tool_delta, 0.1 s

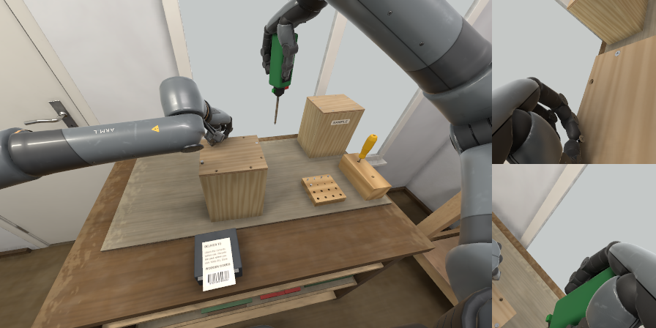R 72 127 463, 2 100 2, -42 -1 91, 35, tips 10 21 123, 26 70 124, 6 74 124, -15 75 121. L -85 327 458, -16 96 22, -53 10 -84, 0, tips 17 -38 107, 24 -52 109, 6 -44 72, -13 -40 64. Base. Head -8 43. Camera 574, 0 68 73, 100 0 0

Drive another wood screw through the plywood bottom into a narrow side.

R500500499500500500485t509547479i498474490m500484495r501493499 L500500500500500500500t501495499i500505499m500500497r500500497 B500500500
